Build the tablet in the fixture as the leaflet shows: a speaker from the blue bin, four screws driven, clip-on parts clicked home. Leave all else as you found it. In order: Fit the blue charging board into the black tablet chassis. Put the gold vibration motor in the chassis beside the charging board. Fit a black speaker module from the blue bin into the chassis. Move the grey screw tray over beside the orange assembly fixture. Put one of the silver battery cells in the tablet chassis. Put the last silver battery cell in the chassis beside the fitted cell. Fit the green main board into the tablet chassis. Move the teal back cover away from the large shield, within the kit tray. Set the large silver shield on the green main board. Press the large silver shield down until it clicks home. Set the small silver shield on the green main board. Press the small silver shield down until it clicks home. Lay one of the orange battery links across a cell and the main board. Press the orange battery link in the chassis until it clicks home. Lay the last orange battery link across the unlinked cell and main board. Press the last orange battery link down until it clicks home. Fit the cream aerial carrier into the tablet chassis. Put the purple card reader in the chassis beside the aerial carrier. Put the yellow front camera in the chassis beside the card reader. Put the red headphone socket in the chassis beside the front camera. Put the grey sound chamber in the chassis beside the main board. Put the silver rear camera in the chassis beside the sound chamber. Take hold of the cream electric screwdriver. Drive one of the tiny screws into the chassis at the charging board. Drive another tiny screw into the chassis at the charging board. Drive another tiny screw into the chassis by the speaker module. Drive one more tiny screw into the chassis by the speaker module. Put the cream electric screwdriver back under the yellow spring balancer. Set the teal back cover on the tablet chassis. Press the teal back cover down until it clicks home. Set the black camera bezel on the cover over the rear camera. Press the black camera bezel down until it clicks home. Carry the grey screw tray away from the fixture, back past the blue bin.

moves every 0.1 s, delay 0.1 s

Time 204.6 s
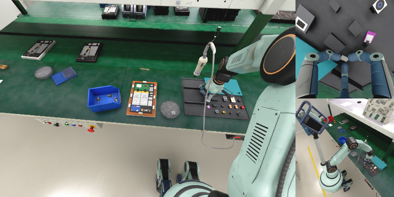C558 R593659353499600500401500487020t500481632i515509632m485509632e571537294 E505558

R500501500t500505500i496498500m504498500
Rt500505500
Rt500505500m504497500
Rt500501500m500500501
Rt500501499i498498498m502498498
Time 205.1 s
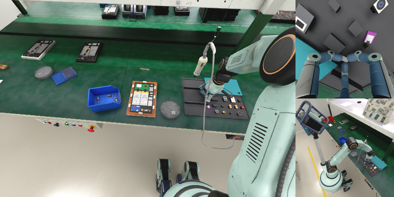C558 R593659353500600501401500487014t500485633i513508633m487508633e571537294 E505558

Rt500502498i495497497m504497497
hold
Rm505498497
Rt500503499
hold
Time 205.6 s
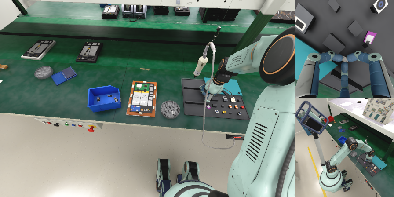C558 R593659353500600501401500487013t500485632i512507632m487507632e571537294 E505558

hold
hold
R500500500
R500499500
R500498500
R500497500
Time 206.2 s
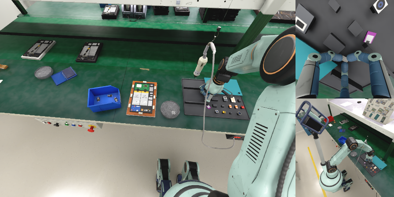C558 R593659353500600500401500487013t500485632i512507632m487507632e571537294 E505558

R500495500
R500493500
R500492500
R500490500
R501490500
